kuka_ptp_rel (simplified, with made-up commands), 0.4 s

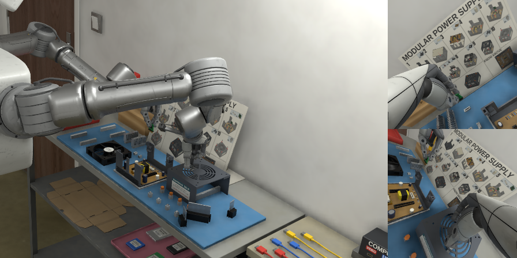R joints 95 59 -114 96 -107 23 -136, 643 -173 111, 0 0 -100, 87 49 0, 9, tips 17 33 123, 18 69 123, 7 47 80, -11 43 71. L joints 76 49 -89 111 35 -67 93, 696 104 144, 9 -1 -100, -100 3 -9, 0, tips 17 -42 134, 26 -57 136, 6 -58 135, -11 -47 60. Torso joints 781. Base. Camera -435 -1270 922, 64 65 -41, 74 -67 9

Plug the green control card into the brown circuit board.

R: PTP_REL {A1 -0.11, A2 -0.07, A3 0.04, A4 -0.03, A5 -0.21, A6 0.00, A7 0.17}
R: GRIP(8.6)
L: PTP_REL {A1 0.98, A2 -7.42, A3 -0.74, A4 4.57, A5 -1.37, A6 -10.08, A7 7.73}
L: SET_thumb({thumb_x 0.0, thumb_y -4.0, thumb_z -1.1})
L: SET_index({index_x -0.1, index_y 1.1, index_z -0.1})
L: SET_middle({middle_x 0.3, middle_y 1.2, middle_z -0.2})
SET_torso({t1 1.0})
